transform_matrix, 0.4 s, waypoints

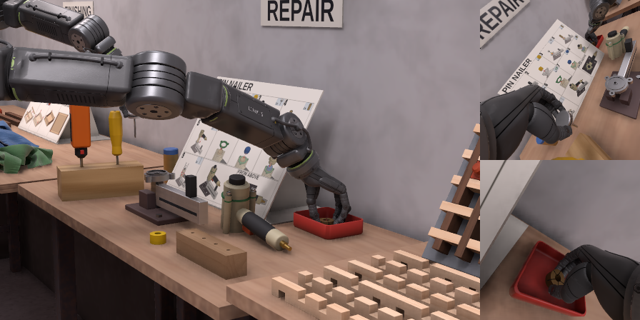R 702 -364 21, 0 0 -100, 95 -30 0, 22, tips 12 23 104, 18 58 105, 3 56 105, -10 52 103, -23 54 92. L 514 94 198, 0 0 -100, -88 47 0, 23, tips 12 -21 104, 18 -57 106, 3 -56 105, -11 -49 102, -23 -52 91. Base. Camera -239 -1509 422, 53 82 -19, 84 -54 0
right matrix: 0.297 0.955 0.000 0.702 0.955 -0.297 0.000 -0.364 0.000 0.000 -1.000 0.021; gripper: 0.022; thumb: 0.012 0.023 0.104; index: 0.018 0.058 0.105; middle: 0.003 0.056 0.105; ring: -0.010 0.052 0.103; little: -0.023 0.054 0.092
left matrix: -0.473 -0.881 0.002 0.514 -0.881 0.473 0.004 0.094 -0.004 0.000 -1.000 0.198; gripper: 0.023; thumb: 0.012 -0.021 0.104; index: 0.018 -0.057 0.106; middle: 0.003 -0.056 0.105; ring: -0.011 -0.049 0.102; little: -0.023 -0.052 0.091
base: 0.000 0.000 0.000

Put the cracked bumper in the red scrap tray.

right matrix: 0.298 0.955 0.000 0.702 0.955 -0.298 0.000 -0.365 0.000 0.000 -1.000 0.026; gripper: 0.027; thumb: 0.012 0.020 0.105; index: 0.018 0.062 0.105; middle: 0.003 0.060 0.105; ring: -0.010 0.056 0.103; little: -0.023 0.058 0.092
left matrix: -0.473 -0.881 0.006 0.514 -0.881 0.473 0.002 0.095 -0.005 -0.004 -1.000 0.198; gripper: 0.007; thumb: 0.013 -0.034 0.101; index: 0.017 -0.047 0.103; middle: 0.004 -0.051 0.103; little: -0.023 -0.053 0.091
base: 0.001 0.001 0.000
